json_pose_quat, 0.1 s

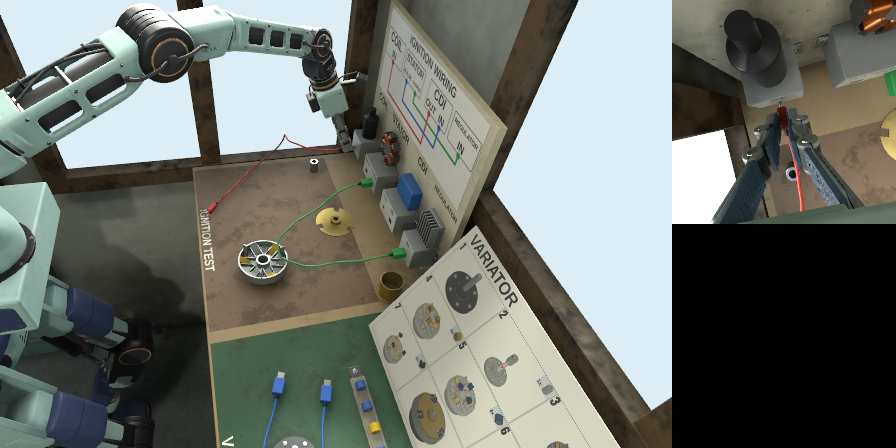R 730 326 95, 36 -1 -93, 0 -100 1, 11. Base. Camera 399 -579 796, 24 65 -72, 96 -26 9
{"arm": {"position": [0.730, 0.326, 0.095], "rotation": [0.004, 0.983, -0.001, 0.184], "gripper": 0.011}, "base": [0.000, 0.000, 0.000]}

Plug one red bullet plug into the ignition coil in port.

{"arm": {"position": [0.743, 0.325, 0.096], "rotation": [0.003, 0.982, -0.001, 0.189], "gripper": 0.000}}
